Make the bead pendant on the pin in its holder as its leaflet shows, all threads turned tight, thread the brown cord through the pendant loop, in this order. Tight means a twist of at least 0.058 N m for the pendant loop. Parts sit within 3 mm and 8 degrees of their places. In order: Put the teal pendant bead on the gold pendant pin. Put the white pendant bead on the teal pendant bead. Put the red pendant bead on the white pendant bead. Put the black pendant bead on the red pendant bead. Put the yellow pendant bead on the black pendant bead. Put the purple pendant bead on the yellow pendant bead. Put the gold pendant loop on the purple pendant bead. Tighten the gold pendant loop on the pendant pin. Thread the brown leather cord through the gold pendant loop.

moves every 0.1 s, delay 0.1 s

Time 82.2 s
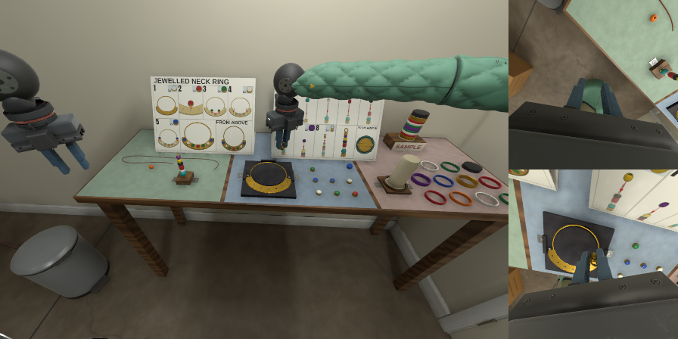C541 R522593390500600500592500539014e637526333 L388578344500600500590500544030e307571260 E507541

R449480492e457488522
R448482491
R449486491
R447488491
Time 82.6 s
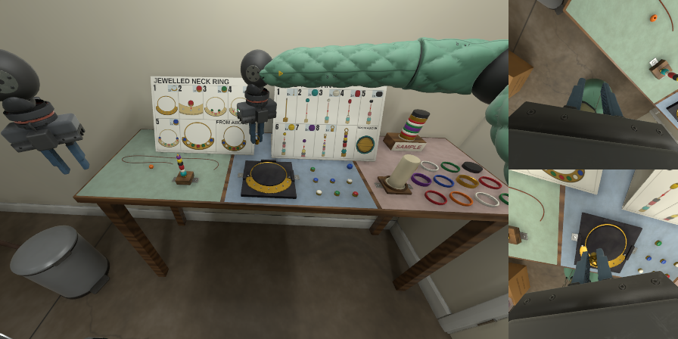C541 R499585387500600500592500539014e620520342 L388578343500600500590500544030e307571260 E507541

R447490491e451495518
R446492490501499501500e448496517
R447495491e449499515
R447497491e446502514
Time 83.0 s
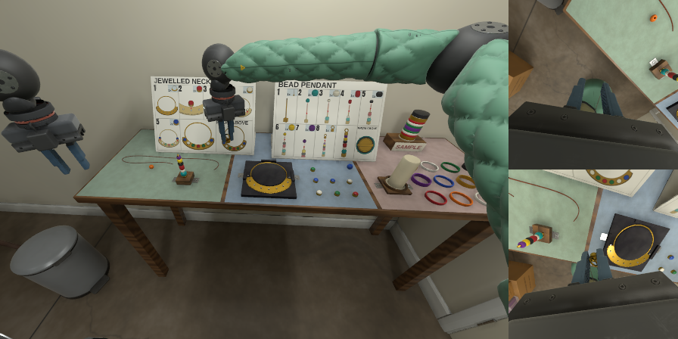C541 R476582383500600500592500540014e600517349 L388578343500600500590500544030e307570260 E507541

R446498491500500500500e445502512
R447498490e445503510
R450498491e448503507
R455500492
